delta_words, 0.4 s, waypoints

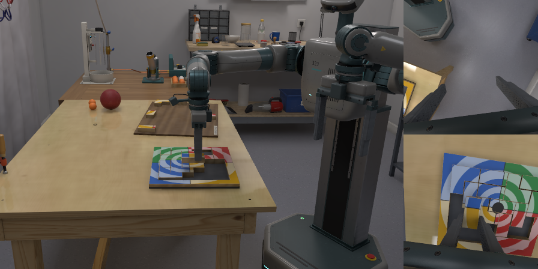R 0 535 1333, 1 100 1, -5 -1 100, 38. L 364 362 1004, 0 100 0, 58 0 -81, 128. Base. Camera 620, 1 33 94, 100 -2 0

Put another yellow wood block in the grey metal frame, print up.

R right 5 down 21 near 49 tipnear 1 ccw 1 tipleft 1 close 12 L right 0 B500500500
